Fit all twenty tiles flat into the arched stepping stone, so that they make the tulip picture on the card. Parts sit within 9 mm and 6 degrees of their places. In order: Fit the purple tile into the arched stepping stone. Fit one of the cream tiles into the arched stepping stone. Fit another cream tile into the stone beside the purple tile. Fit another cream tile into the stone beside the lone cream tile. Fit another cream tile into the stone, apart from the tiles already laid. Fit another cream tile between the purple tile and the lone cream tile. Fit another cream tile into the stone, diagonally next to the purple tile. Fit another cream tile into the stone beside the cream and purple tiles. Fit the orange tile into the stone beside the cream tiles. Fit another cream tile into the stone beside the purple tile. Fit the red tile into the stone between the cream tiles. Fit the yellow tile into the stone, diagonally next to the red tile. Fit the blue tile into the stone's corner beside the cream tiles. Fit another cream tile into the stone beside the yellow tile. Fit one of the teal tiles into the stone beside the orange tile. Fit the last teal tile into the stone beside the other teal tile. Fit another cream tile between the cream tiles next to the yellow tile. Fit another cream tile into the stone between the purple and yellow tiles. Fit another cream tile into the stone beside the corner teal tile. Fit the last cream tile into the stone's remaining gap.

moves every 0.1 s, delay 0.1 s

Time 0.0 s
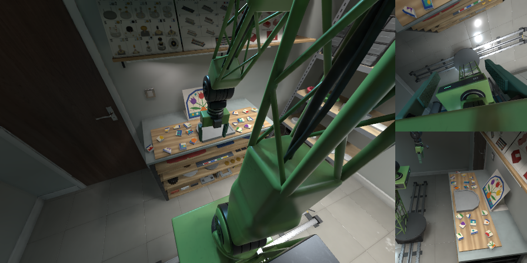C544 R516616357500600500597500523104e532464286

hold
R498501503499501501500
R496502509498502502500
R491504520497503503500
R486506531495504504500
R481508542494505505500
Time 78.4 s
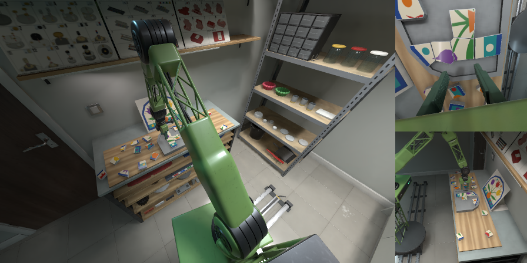C544 R433693429500600500564500423055e462526387

B509450575
B506447578
B503445579
B500445579
B497446578
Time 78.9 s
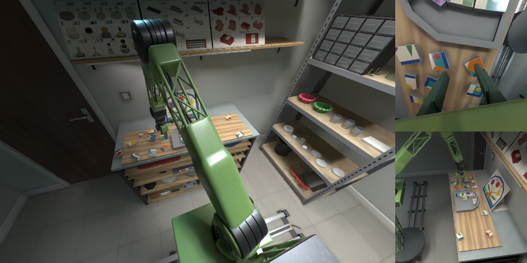C544 R433693429500600500564500423055e462526388

B494448576
B490451572
B489456567
B489461562
B488467555
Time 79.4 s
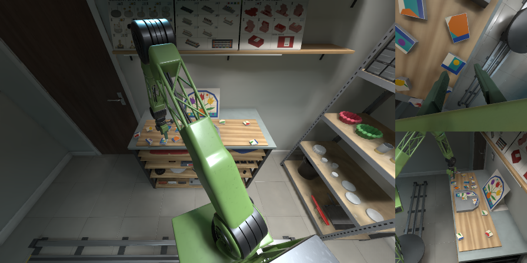C544 R433693429500600500564500423055e461526386

B488473546
B490478537
B492484528
B494490519
hold
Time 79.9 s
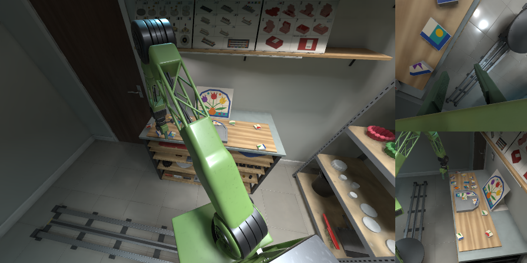C544 R433693429500600500563500423055e461526387

hold
hold
hold
hold
hold
R503500505500502500527
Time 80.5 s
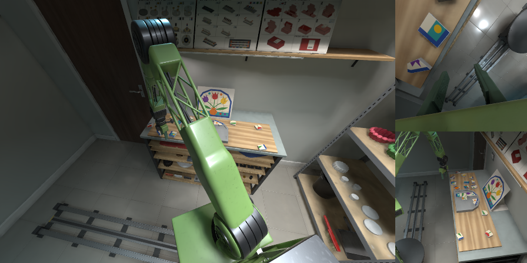C544 R433693429500600500564500423055e461526386

R507500512500504500500
R514502523500506500500
R520502533500508500500
R526503541500509500500
R529503546500509500500
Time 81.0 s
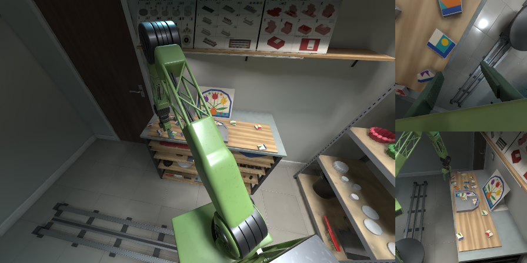C544 R440694441500600500555500416082e469529394

R530503548500509500500
R530503549501509500500
R530503549501509500500
R530503548500509500500
R530502549500509500500
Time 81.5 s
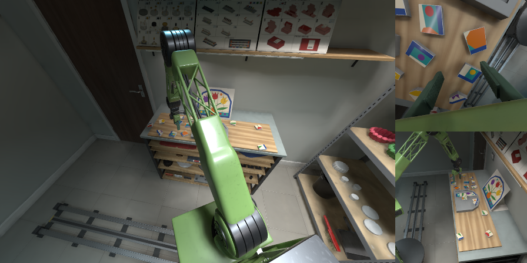C544 R455695465500600500541500409082e480536405

R530503548501509500500
R530503549501509500500
R530504548501509500500
R529508546500509500500
R526513542500509500500
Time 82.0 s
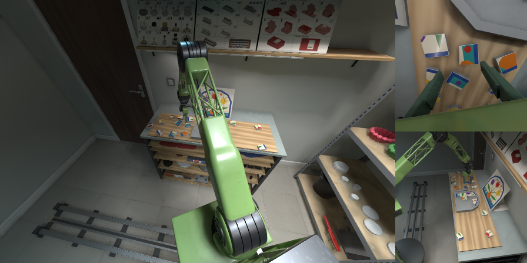C544 R471697491500600500525500403082e493547417

R519518531501507500500
R510520517501506500500
R504515507
R501509502501502499500
R500504500
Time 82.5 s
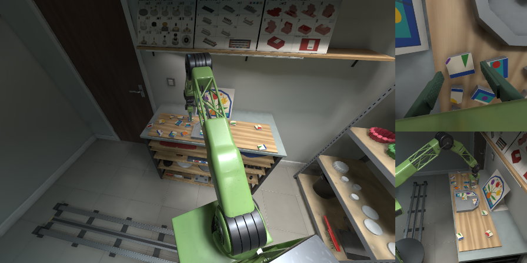C544 R480705505499600500513500401082e499560426

R499501500500500500500
R500501500
hold
hold
hold
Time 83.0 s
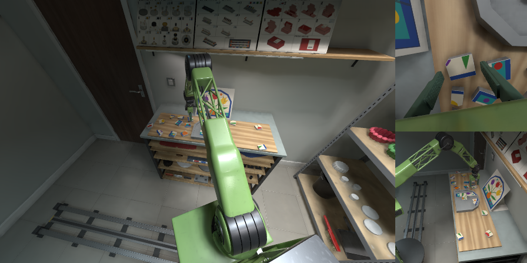C544 R480706506500600500512500401082e499560427

hold
R500503501
R500507501500501500490
R501510501
R500509501
R500507500
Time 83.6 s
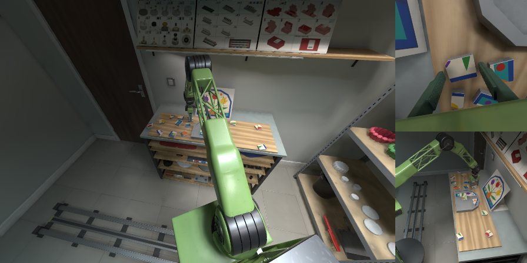C544 R480709506500600500511500401072e499562428

R500504500
hold
R500500500500500500480
hold
R500501500
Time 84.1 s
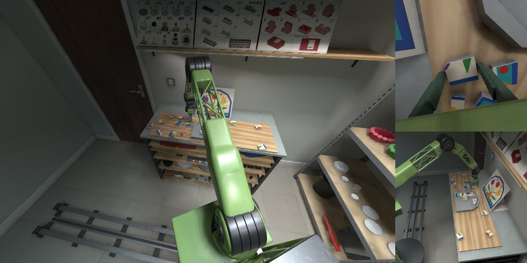C544 R480711506500600500511500401070e498564428

hold
hold
hold
R500495500
R500487499
R502474496500502500500
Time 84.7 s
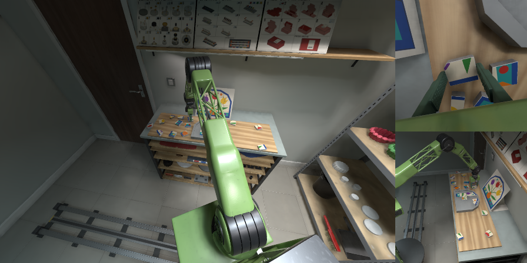C544 R480710506500600500511500401064e499562427

R505466491500504500500
R512469477500506500500
R519477463500508500500
R523488455500509500500
R524496453499510500500
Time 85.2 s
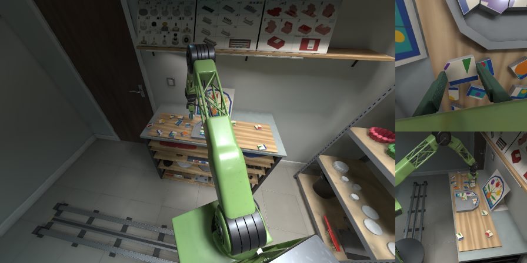C544 R487695494500600501500501400064e504543418

R524501453499510500500
R524502455499509500500
R518505465499508500500
R512509476499506500500
R507509487500504500500
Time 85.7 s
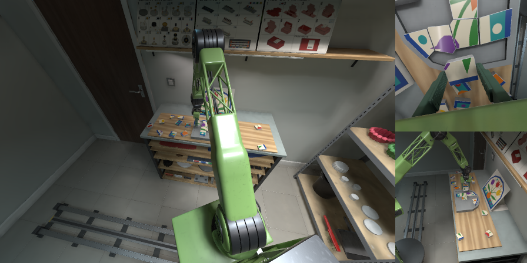C544 R497696473499600501484500401064e509534413

R503506495500502500500
R501503499
R500502500
hold
hold
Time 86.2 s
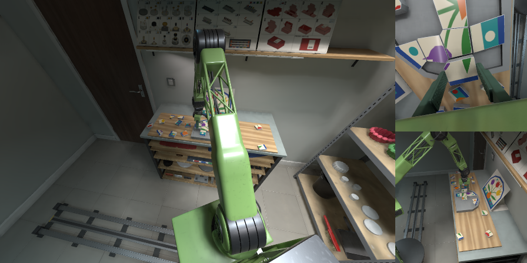C544 R499700469500600500481500402064e510535413

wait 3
R500500500
R500501500
R500503500
R500504500
R500505500
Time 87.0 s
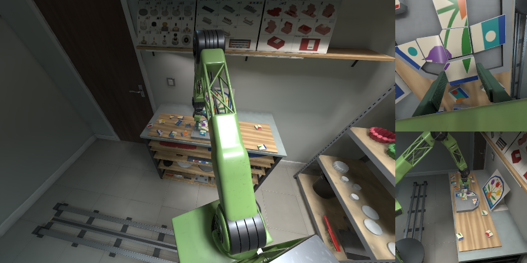C544 R499701469500600500481500402064e509536414

R500505500
R500505500
R500505500
R500505500
R500505500
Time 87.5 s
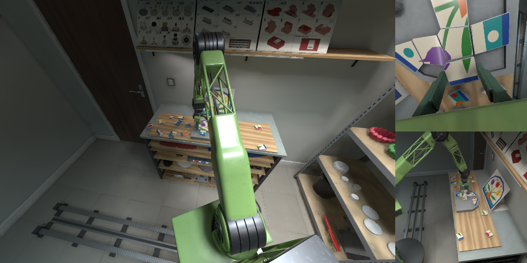C544 R499704469500600500481500402064e509538415

R500499500
hold
hold
hold
hold
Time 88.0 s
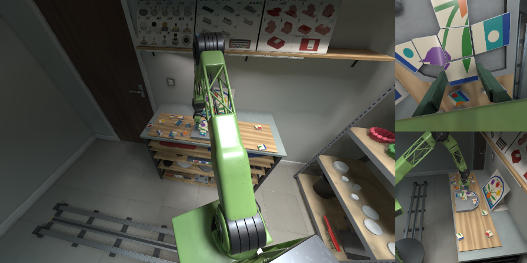C544 R499704469500600500481500402064e509538415

hold
R500500500
R500501500
R500502500
R500503500
R500503500
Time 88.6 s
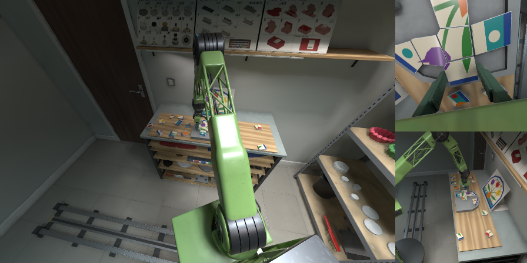C544 R499704469500600500481500402064e509538416

hold
hold
R500500500500500500510
R500500500500500500507
hold
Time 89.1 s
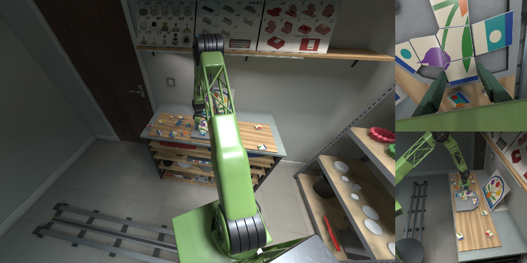C544 R499705469500600500481500402069e509539416

hold
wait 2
R498495499
R495489497500499500500
R483485492500495500500
R470486486500490500496
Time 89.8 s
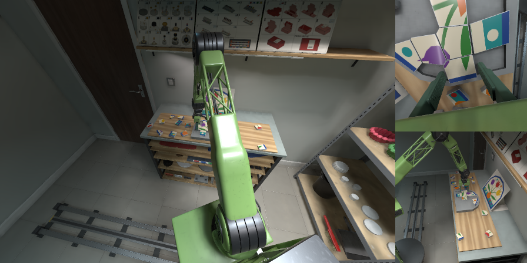C544 R498702468500600500481500402071e509537415

R458491481500482500500
R452497478500475500500
R451505478500472500500
R455510479500473500500
R469515485499477500500
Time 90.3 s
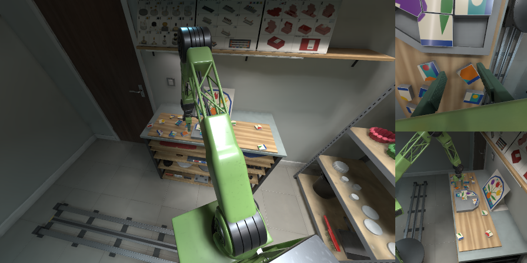C544 R476699458500600500518500402067e493533408

R482519492499482500500
R492516498500488500500
R497509499500494500500
R500504499500498500500
hold
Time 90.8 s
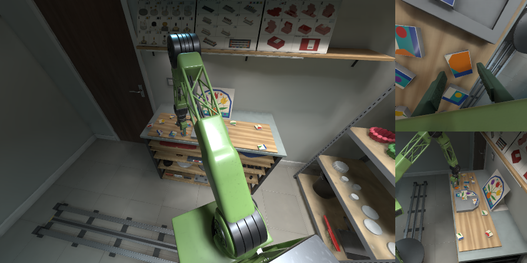C544 R467707454500600500547500412067e484539409

hold
hold
hold
R501503500500499500500
R501505500500498500490
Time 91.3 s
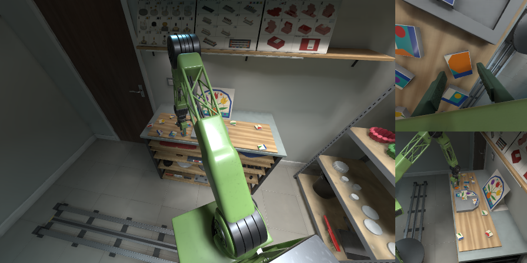C544 R467707454500600500547500412067e484539409

R501507501
R500507501
R500506500
R500504500
hold
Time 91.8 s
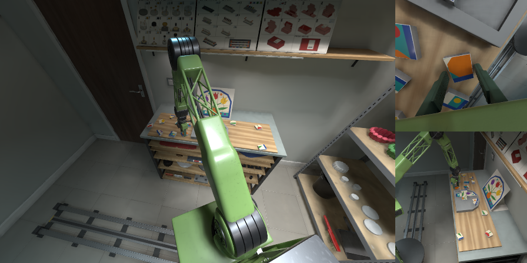C544 R467711454500600500548500412057e483541411

R500501500500500500480
hold
hold
hold
hold
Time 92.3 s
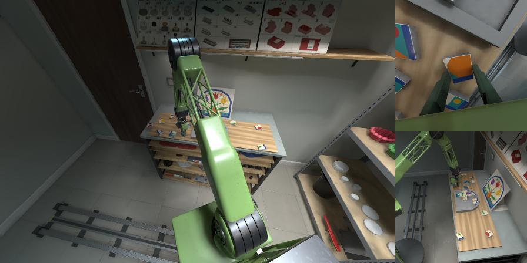C544 R467711454500600500548500412048e483542411

hold
R500494500
R501486500
R505474499500496500500
R512466498500492500500
R528469495500486500500
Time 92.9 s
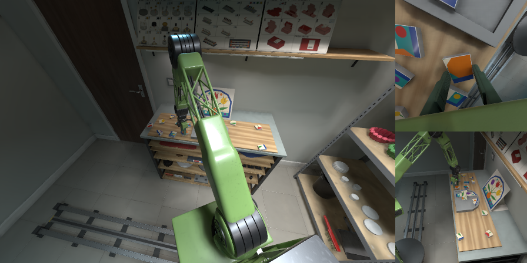C544 R469703454500600500552500415048e487534406

R543479493500481500500
R552490493500480500500
R554497491500479500500
R554500491500479500500
R555500491499479499500
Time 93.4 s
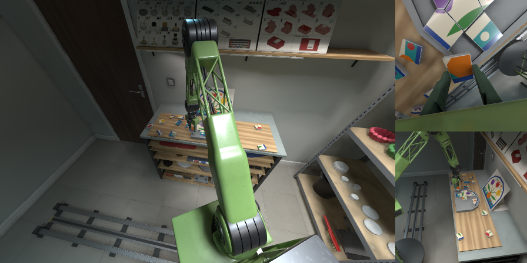C544 R494696450499600500579501439048e506526405

R554500492500479499500
R550502492500479500500
R539506494500483500500
R527509495500487499500
R514509497500491499500
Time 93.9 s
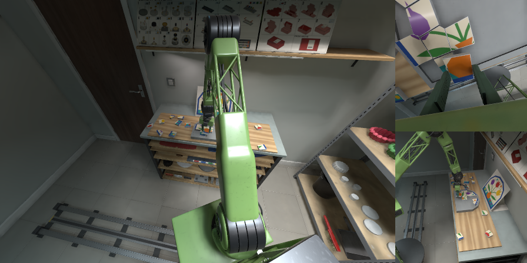C544 R519697446499600500595501470048e523525408

R506506499500495500500
R501503500
hold
hold
hold
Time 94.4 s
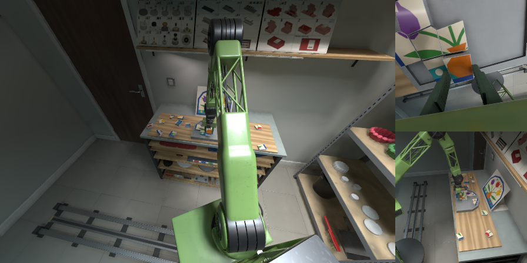C544 R522700445500600500597500477048e524527409

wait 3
R500500501
R500501501
R500503501
R500504500
R500505500
R500505500
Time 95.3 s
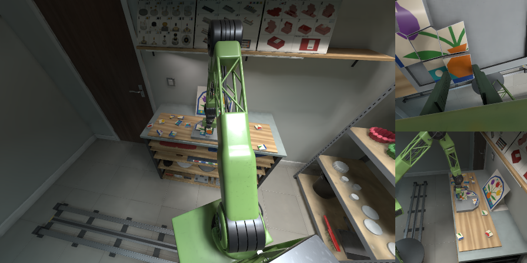C544 R522701446500600500597500477048e524528410

R500505500
R500505500
R500504500500499500500
R500503500
hold
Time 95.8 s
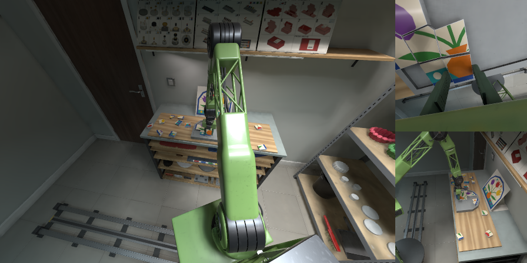C544 R522704446500600500597500477048e524530411

hold
hold
R500500500500500500510
R500500500500500500505
hold
hold
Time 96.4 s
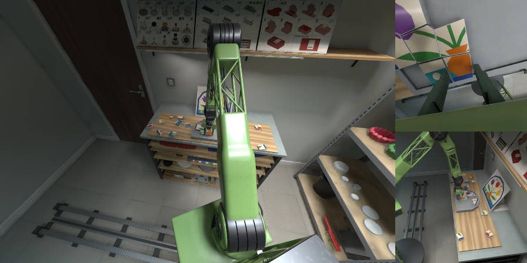C544 R522704446500600500597500477053e524530412

hold
hold
R497494501
R491489502
R476488503500498500500
R461491505500494500505
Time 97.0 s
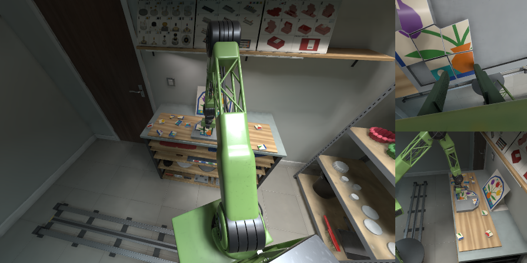C544 R518701446500600500598500478053e523528410

R448495507500490500500
R441498508500487500500
R438500509500485500500
R438500509500484500500
R438500509500485500500
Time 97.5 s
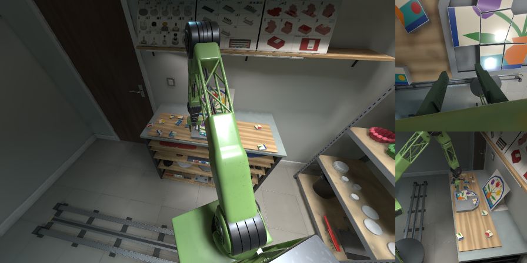C544 R485699451500600500600500503058e497529406

R438501509500485500500
R438500509500485500500
R438500508500485501500
R438500508500485501500
R438501509500485500500
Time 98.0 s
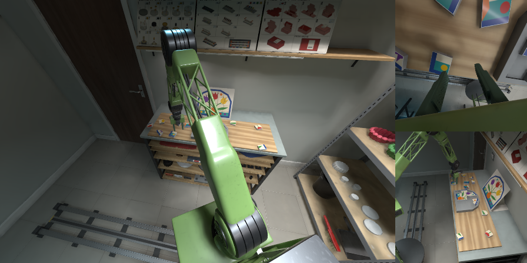C544 R454699455500600500596500529058e479534404

R438500509500484500500
R439501509500484501500
R441503509501485501500
R445507508501486501500
R460515505500488500500
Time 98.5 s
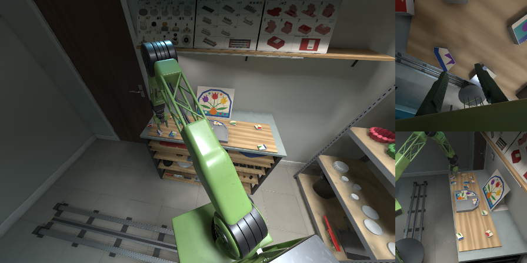C544 R421700460500600500583500556058e459543400

R477520504500490500500
R490517502500494501500
R497509500500497501500
R500504500
hold
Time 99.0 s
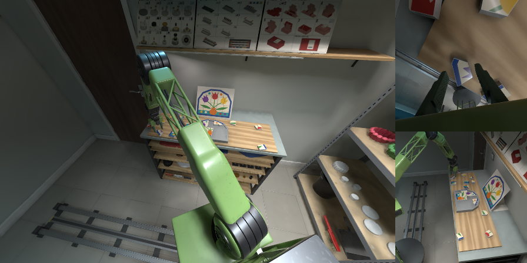C544 R412707461500600499575500566058e451553402

hold
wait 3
R500503500500499500500
R501506500501499500490
R500508500
R500507500
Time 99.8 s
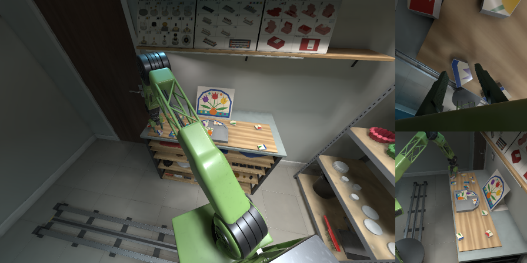C544 R412709461500600500574500567058e451554402

R500505500
R500504500
hold
hold
R500500500500500500480
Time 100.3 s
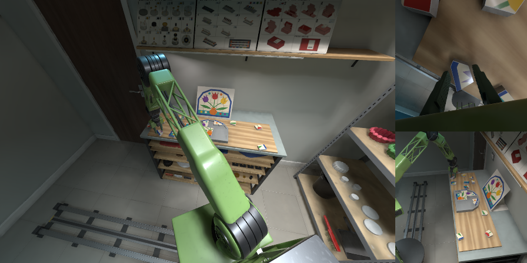C544 R412711461500600500574500567048e450555403

hold
hold
hold
hold
hold
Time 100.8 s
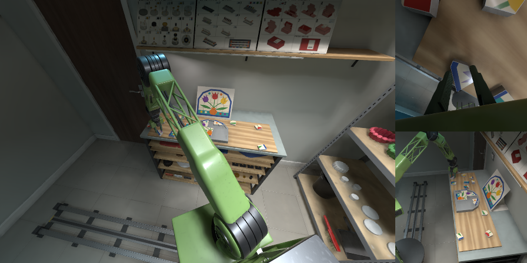C544 R412711461500600500574500567038e450555403

R500494500
R501486500
R506473501500503500500
R513465503499508500500
R529469507499515500500
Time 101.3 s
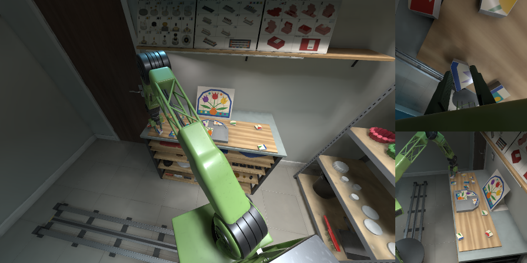C544 R413705461500600501576500565038e452551401

R545480512500520500500
R554491514500522500500
R556496515500522500500
R557500514500522499500
R557500514500522499500
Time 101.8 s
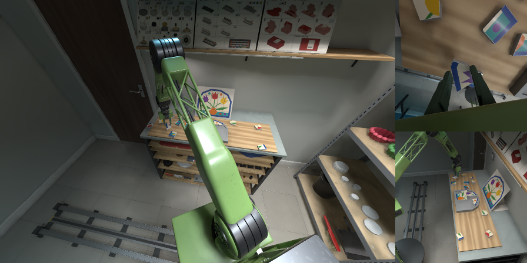C544 R440696468500600500595500531038e473540405

R557500514500522500500
R557499515500522500500
R557500514500522500500
R556500514500522500500
R557500515500523500500
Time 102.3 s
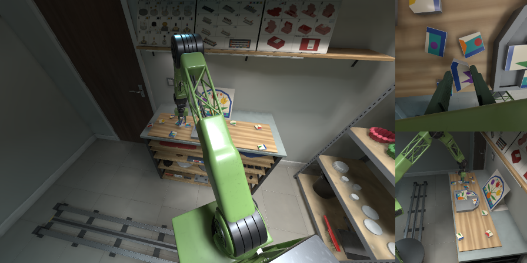C544 R471696476500600500599500488038e493538412

R557500515500523499500
R555500514500522499500
R551501513500521500500
R541506510500518500500
R529509507500514500500
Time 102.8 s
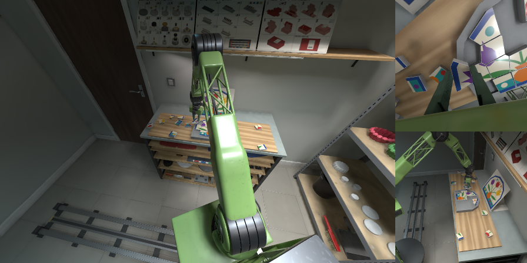C544 R498696483500600500588500452038e510539416

R515509504500509499500
R506506501500505499500
R500503500
hold
R500501500
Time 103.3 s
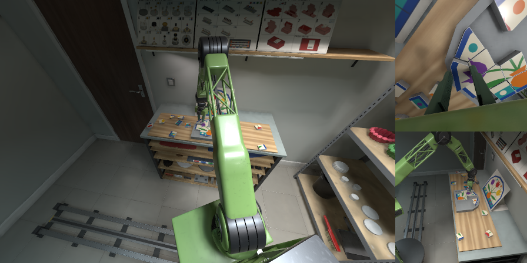C544 R506700485501600500579499439038e515542419

hold
hold
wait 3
R500501499
R499503499500499500500
R499505500
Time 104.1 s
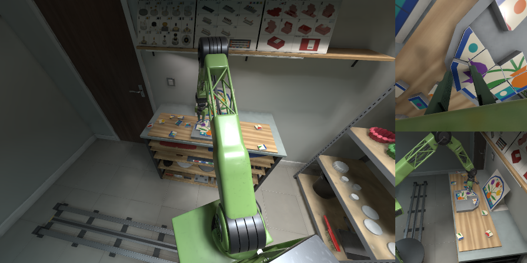C544 R506700485501600500579500439038e515542419

R500505500
R501505500
R500505500
R500505500
R500504500
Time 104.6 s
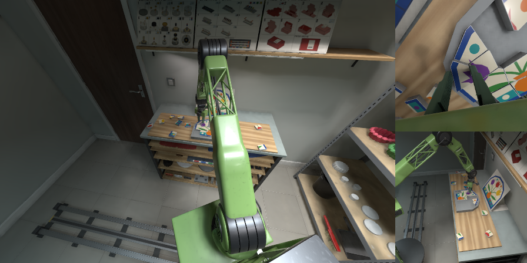C544 R506704485501600500580499440038e514544420

R500502500
R500501500
hold
hold
R500500500500500500510
R500500500500500500504
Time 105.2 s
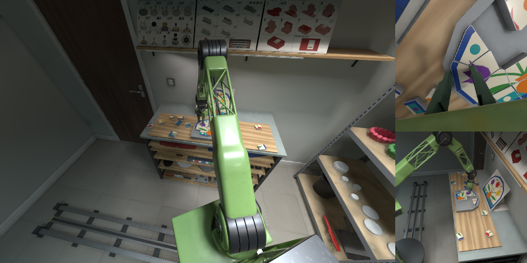C544 R506704485501600500580499440038e514545421

hold
hold
hold
hold
R497494500
R492488500
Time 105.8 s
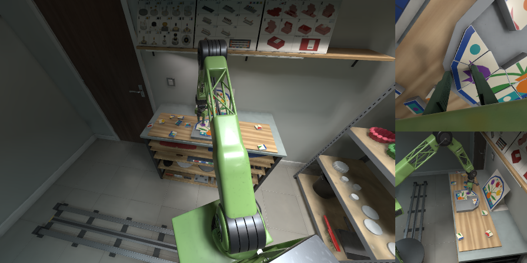C544 R506704485501600500580499440042e514545421

R478485500500502500500
R463487500501504499531
R449493500501506498500
R441498500501508497500
R438501500501510497500
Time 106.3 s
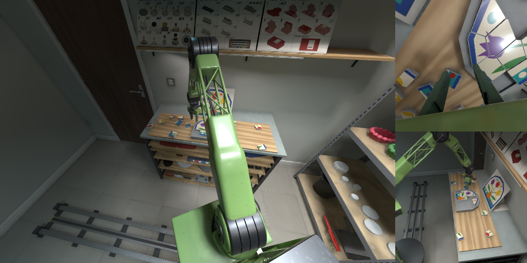C544 R484698485503600501574498433064e499543416

R438500500501510497500
R438499500501510497500
R438500500501510497500
R438501500501509497500
R438500500501509497500
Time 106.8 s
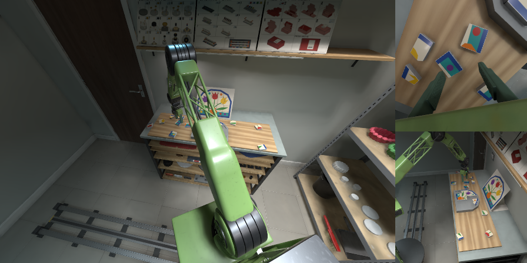C544 R450698485510600501560495420073e474549413

R438500500501510497500
R438500499501510497500
R439500499500509497500
R439500499500509497500
R438501500501510497500
